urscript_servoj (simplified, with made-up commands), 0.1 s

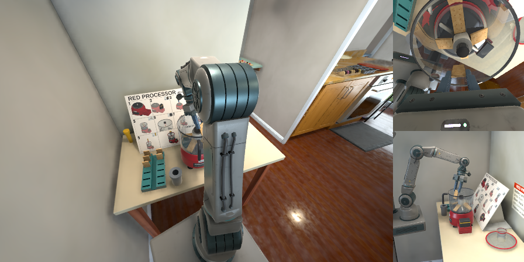R joints 21 12 8 98 -15 87 -37, 431 -148 287, -32 -16 -93, 45 -89 0, 34. Torso joints 554. Base. Camera -3 110 684, 66 -36 -66, -48 -88 0
servoj([0.3731, 0.2083, 0.1431, 1.7112, -0.2564, 1.5147, -0.6432])
rq_move(175)
set_torso([0.554])
set_base([0.000, 0.000, 0.0000])

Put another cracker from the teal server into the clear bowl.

servoj([0.3894, 0.2447, 0.1295, 1.7990, -0.3220, 1.3980, -0.6995])
rq_move(180)
set_base([0.000, 0.000, 0.0001])
